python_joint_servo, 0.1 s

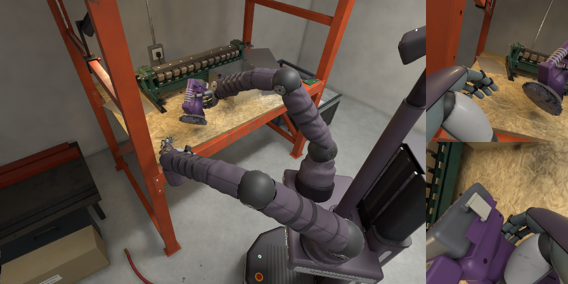R joints -30 35 -67 95 42 11 95, 684 -520 186, 96 1 -27, -19 -65 -73, 83, tips 7 -6 141, 20 90 141, 4 94 140, -12 97 136, -29 92 121. L joints -10 49 11 74 59 34 -43, 668 -164 150, -23 -80 -55, -91 38 -18, 114, tips 15 24 137, 21 -110 140, 4 -109 140, -13 -110 136, -28 -111 118. Torso joints 528. Camera 392 591 922, 13 -72 -68, -99 -17 -1
right.servo_j([-0.529, 0.618, -1.169, 1.661, 0.741, 0.198, 1.664])
right.gripper.move(0.083)
right.move_thumb(0.007, -0.006, 0.141)
right.move_index(0.020, 0.090, 0.141)
right.move_middle(0.004, 0.094, 0.140)
right.move_ring(-0.012, 0.097, 0.136)
right.move_little(-0.029, 0.092, 0.121)
left.servo_j([-0.168, 0.859, 0.193, 1.287, 1.038, 0.588, -0.749])
left.gripper.move(0.114)
left.move_thumb(0.015, 0.024, 0.137)
left.move_index(0.021, -0.110, 0.140)
left.move_middle(0.004, -0.109, 0.140)
left.move_ring(-0.013, -0.110, 0.136)
left.move_little(-0.028, -0.111, 0.118)
torso.move(0.528)

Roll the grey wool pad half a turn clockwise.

right.servo_j([-0.559, 0.709, -1.246, 1.703, 0.720, 0.039, 1.635])
right.gripper.move(0.069)
right.move_thumb(0.011, 0.023, 0.142)
right.move_index(0.021, 0.067, 0.137)
right.move_middle(0.004, 0.079, 0.138)
right.move_ring(-0.012, 0.090, 0.136)
right.move_little(-0.029, 0.088, 0.122)
left.servo_j([-0.166, 0.858, 0.194, 1.289, 1.040, 0.588, -0.752])
left.move_index(0.022, -0.110, 0.141)
